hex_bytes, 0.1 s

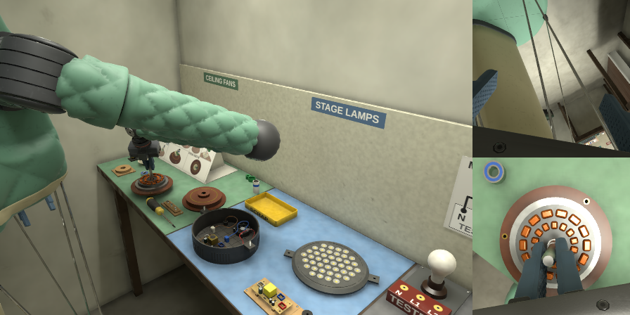R -359 575 1219, 1 94 34, 100 0 -4, 11. L -746 687 1054, 48 74 -47, 86 -50 9, 110. Base. Camera 679, -1 41 91, 100 2 0

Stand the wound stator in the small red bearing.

7F37FD828800800800FFF800800800800800800000800800800
